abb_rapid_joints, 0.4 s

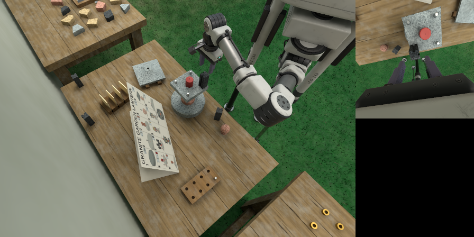R joints 5 103 70 124 -112 -98 -105, 363 -346 329, 0 -1 -100, -48 -87 1, 52. Torso joints 633. Base. Camera 1000 -212 1042, -42 -18 -89, -40 92 0
MoveAbsJ [5.4,102.6,69.7,124.5,-111.5,-98.5,-104.8], vmax, fine, tool0;
g_MoveTo 51.9;
Set_torso [632.7];
Set_base [0.0,0.0,0.0];

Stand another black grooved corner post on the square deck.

MoveAbsJ [5.5,102.6,69.8,124.3,-111.5,-98.6,-104.8], vmax, fine, tool0;
Set_base [0.0,-2.0,-0.1];
